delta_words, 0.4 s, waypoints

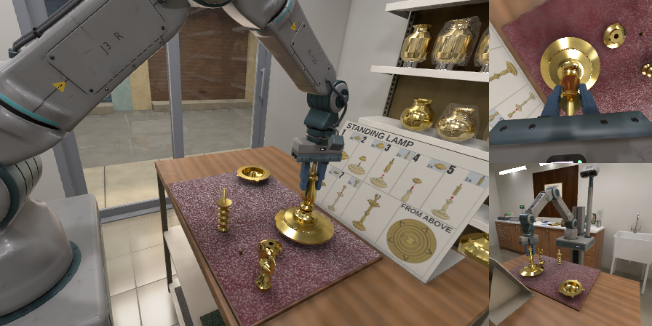R 186 292 556, 0 100 0, -99 0 -17, 29. Camera 447, 2 40 92, 100 -6 0

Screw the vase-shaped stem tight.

R left 1 down 2 near 4 tipnear 1 cw 58 close 10
